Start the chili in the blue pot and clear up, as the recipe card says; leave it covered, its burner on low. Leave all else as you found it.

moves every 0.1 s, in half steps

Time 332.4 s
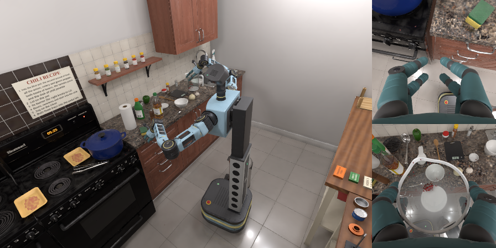C534 R506672701454575547572500570112t519433628i519567629m481560633r481438632e586677689 L406741567451582530551500586021t518519631i519481631m481481631r481519631e460697477

Ri501470505m502441496r502561498 B457498423
Ri501470505m502441496r502561498 B455498420
Ri501470505m502441496r502561497 B454498417
Ri501470505m502441496r502561497 B452499415
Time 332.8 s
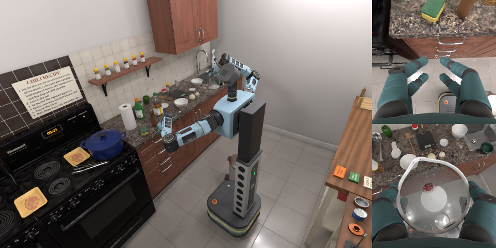C534 R555672700466575556586500552112t519433628i519567629m481560633r481438632e630677670 L428741593459582540570500572021t518519631i519481631m481481631r481519631e459697493

Ri501470505m502441496r502561497 L502498496500500500500 B451499412
Ri501470505m502441496r502561498 B450499411
Ri501470505m502441496r502561498 B450498410
Ri501470505m502441496r502561497 B450498411
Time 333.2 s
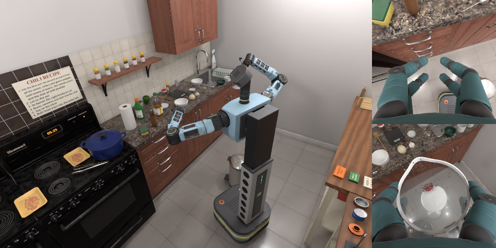C534 R608672685481575563596500528112t519433628i519567629m481560633r481438632e672677638 L458741615471582549586500552021t518519631i519481631m481481631r481519631e463697509

Ri501470505m502441496r502561497 B450499410
Ri501470505m502441496r502561497 B450499411
Ri501470505m502441496r502561498 B450498412
Ri501470505m502441496r502561498 B451498414
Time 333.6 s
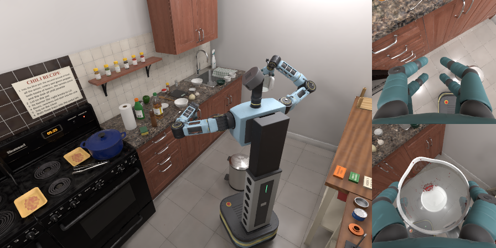C534 R655672658498575566600500503112t519433628i519567629m481560633r481438632e705677596 L492741628484582555596500528021t518519631i519481631m481481631r481519631e470697525

Ri501470505m502441496r502561497 B453499416
Ri501470505m502441496r502561497 B455499419
Ri501470505m502441496r502561497 B457498423
Ri501470505m502441496r502561497 B459498426
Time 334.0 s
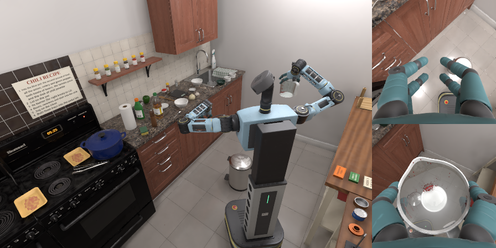C534 R690672624513575565598500480112t519433628i519567629m481560633r481438632e726677551 L525741632497582557600500506021t518519631i519481631m481481631r481519631e480697537

Ri501470505m502441496r502561497 B461498430
Ri501470505m502441496r502561497 B463498434
Ri501470505m502441496r502561497 B466498440
Ri501470505m502441496r502561497 B469498445
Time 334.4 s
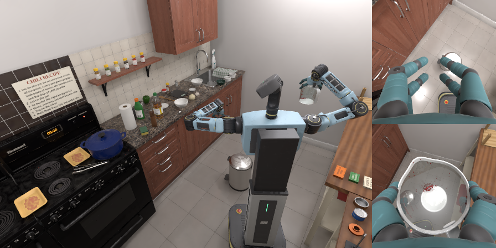C534 R713672592525575561593501462112t519433628i519567629m481560633r481438632e734677512 L551740630507582556599500487021t518519631i519481631m481481631r481519631e491697545

Ri501470505m502441496r502561497 B472498450
Ri501470505m502441496r502561497 B475499456
Ri501470505m502441496r502561497 B479499462
Ri501470505m502441496r502561497 B483499469
